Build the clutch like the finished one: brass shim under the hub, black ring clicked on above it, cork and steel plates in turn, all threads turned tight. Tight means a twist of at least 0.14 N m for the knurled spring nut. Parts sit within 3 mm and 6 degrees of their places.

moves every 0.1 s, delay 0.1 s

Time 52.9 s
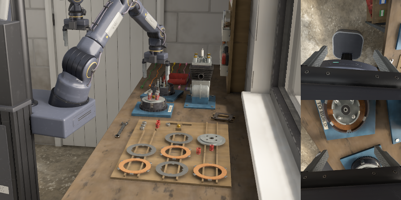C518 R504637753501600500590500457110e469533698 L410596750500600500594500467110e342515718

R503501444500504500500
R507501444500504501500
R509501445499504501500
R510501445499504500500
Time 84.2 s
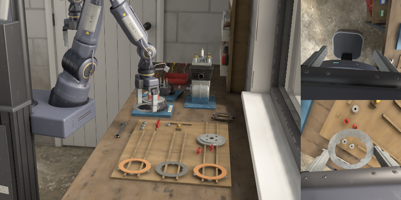C518 R494641661500600499552499415106e454516649 L410596750500600500594500467110e342515719

R503496556501503500500
R502497556501504500500
R502497556
R503497556501503500500
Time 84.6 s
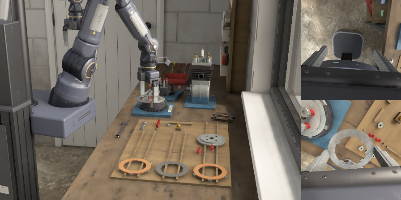C518 R496639686500600500548500412106e458517658 L410596750500600500594500467110e342515719

R503497557500503500500
R503497557500503500500
R503497556501503500500
R503497555501503499500
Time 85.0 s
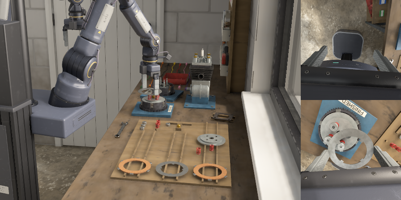C518 R497639710500600499545499410106e462519673 L410596750500600500594500467110e342515719

R503497556501503499500
R503497558501503500500
R503497557500502500500
R504497556500502500500
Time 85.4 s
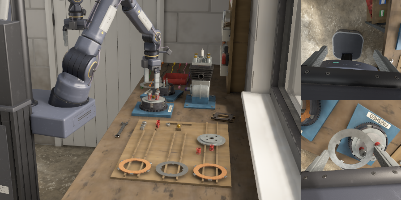C518 R499638735500600500541500409106e463524689 L410596750500600500594500467110e342515719

R505497556501502500500
R507497554501502499500
R511497553501503499500
R519498550
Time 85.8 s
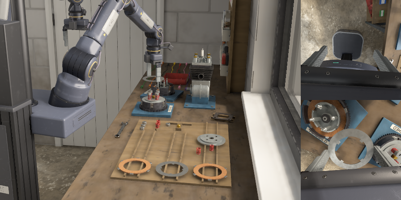C518 R502637759500600500538499407106e463533704 L410596750500600500594500467110e342515719

R527501544500502500500
R525506532
R517509520501501500500
R508505509
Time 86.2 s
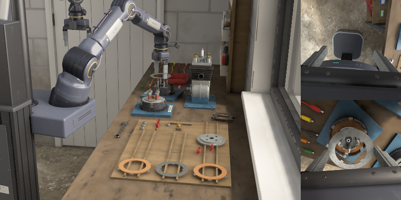C518 R512639775500600499535499406106e468548717 L411596750500600500594500467110e342515718

hold
hold
hold
R500501499
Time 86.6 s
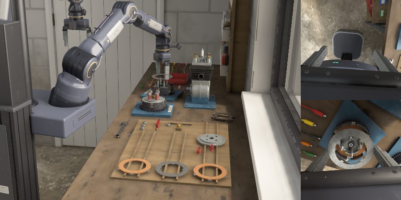C518 R513640777500600500535500406106e469551719 L410596750500600500594500467110e342515718

R500505500
R500510500
R499513499
R499515499
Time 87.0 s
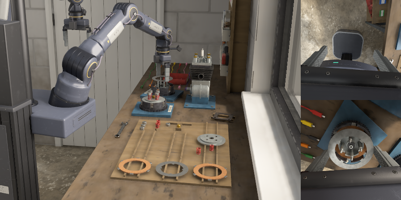C518 R513643777500600500535500406106e470553720 L410596750500600500594500467110e342515718

R499515499
R499513499
R499509499
R499504499
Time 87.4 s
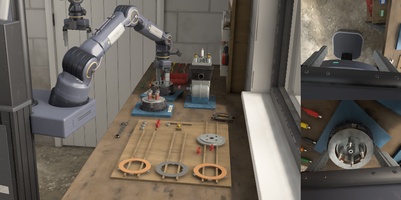C518 R513650777500600500535500406106e471555721 L410596750500600500594500467110e342515718

hold
hold
R499499500
hold
R499499499500500500510
